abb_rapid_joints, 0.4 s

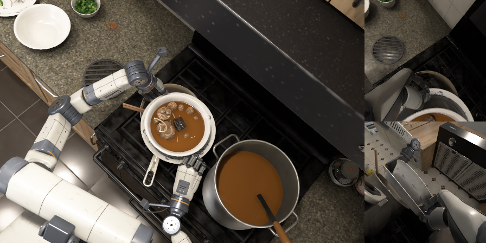R joints 33 56 -73 134 -51 -52 83, 443 -60 204, 83 20 -53, 43 37 82, 0, tips 16 40 124, 22 53 125, 3 54 125, -13 49 122, -28 51 109. L joints 55 32 -32 90 52 -100 120, 553 149 203, 25 -72 -65, -24 -70 68, 0, tips 15 -40 123, 20 -53 125, 3 -52 124, -14 -50 122, -28 -50 109. Torso joints 686. Camera 110 -116 1300, 35 14 -93, 66 -74 14
T_ROB_R: MoveAbsJ [33.4,56.0,-73.4,134.1,-50.7,-51.8,83.4], vmax, fine, tool0;
T_ROB_R: g_MoveTo 0.0;
T_ROB_R: Set_thumb [16.5,40.5,123.9];
T_ROB_R: Set_index [22.4,52.9,125.1];
T_ROB_R: Set_middle [2.7,53.6,124.9];
T_ROB_R: Set_ring [-12.5,49.0,122.1];
T_ROB_R: Set_little [-27.9,51.1,109.3];
T_ROB_L: MoveAbsJ [55.4,32.2,-31.7,89.6,52.0,-100.3,119.8], vmax, fine, tool0;
T_ROB_L: g_MoveTo 0.0;
T_ROB_L: Set_thumb [15.1,-40.0,123.1];
T_ROB_L: Set_index [20.2,-53.4,125.2];
T_ROB_L: Set_middle [3.4,-51.5,124.4];
T_ROB_L: Set_ring [-14.3,-50.5,121.9];
T_ROB_L: Set_little [-27.8,-49.7,108.7];
Set_torso [686.3];

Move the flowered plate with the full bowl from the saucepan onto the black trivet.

T_ROB_R: MoveAbsJ [35.2,55.7,-72.9,136.4,-46.4,-53.1,79.4], vmax, fine, tool0;
T_ROB_R: Set_thumb [20.6,76.6,102.4];
T_ROB_R: Set_index [19.0,34.9,116.0];
T_ROB_R: Set_middle [4.3,44.9,120.1];
T_ROB_R: Set_ring [-12.6,49.0,122.1];
T_ROB_L: MoveAbsJ [55.1,33.5,-29.7,91.8,52.9,-100.4,120.8], vmax, fine, tool0;
T_ROB_L: Set_thumb [19.4,-71.7,105.6];
T_ROB_L: Set_index [19.4,-31.6,114.2];
T_ROB_L: Set_middle [4.7,-41.7,119.3];
T_ROB_L: Set_ring [-11.5,-41.2,117.4];
T_ROB_L: Set_little [-28.8,-49.7,108.7];
